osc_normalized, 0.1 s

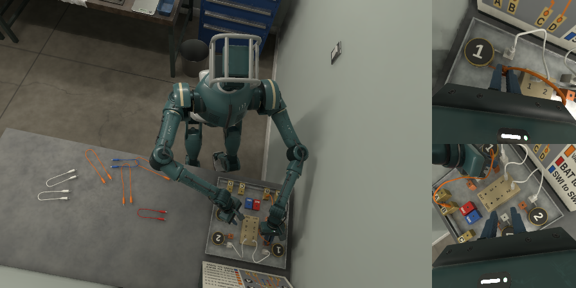R 593 -1 944, 35 41 -84, 76 -65 0, 29. L 709 158 844, 56 -9 -82, -16 -99 0, 11. Base. Camera 740 -278 2203, -39 17 -91, 14 98 12

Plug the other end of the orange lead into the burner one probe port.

[0.000, 0.000, 0.000, 0.000, 0.000, 0.000, 0.48, -0.004, -0.004, 0.000, -0.002, 0.007, -0.003, 0.53, 0.000, 0.000, 0.000]
